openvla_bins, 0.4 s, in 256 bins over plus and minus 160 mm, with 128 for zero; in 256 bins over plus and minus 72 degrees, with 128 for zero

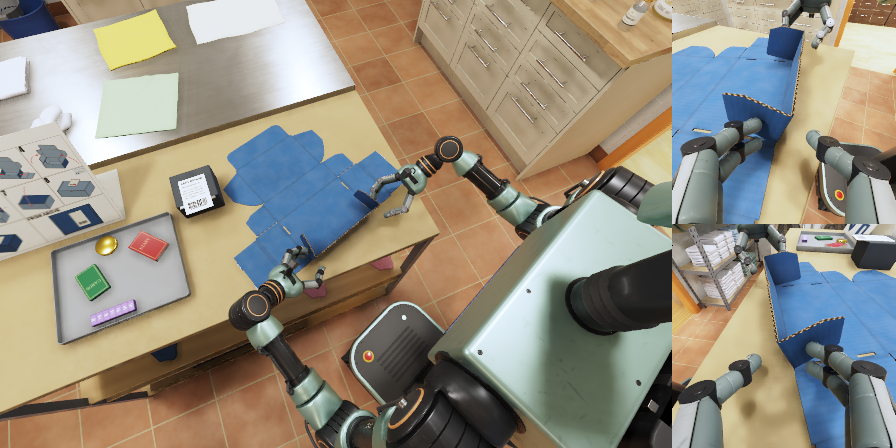R 133 -57 954, -71 62 33, -55 -79 28, 48, tips 0 -34 146, 12 32 147, -12 32 147. L -66 102 881, 50 -35 79, 76 62 -20, 48, tips 0 33 145, 12 -32 147, -12 -32 147. Base. Camera 1780, 2 -41 -91

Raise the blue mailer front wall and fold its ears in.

114 138 123 128 128 128 98 128 128 128 128 128 128 128 128 128 140 117 132 128 128 128 97 128 128 128 128 128 128 128 128 128 128 128 128
